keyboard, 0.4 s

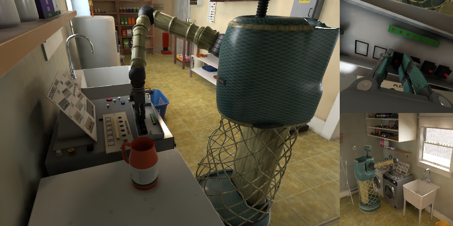R -161 539 977, 0 100 1, 25 1 -97, 25. Base. Camera 573, 0 47 88, 100 -1 0

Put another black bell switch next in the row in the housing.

> f11 x25
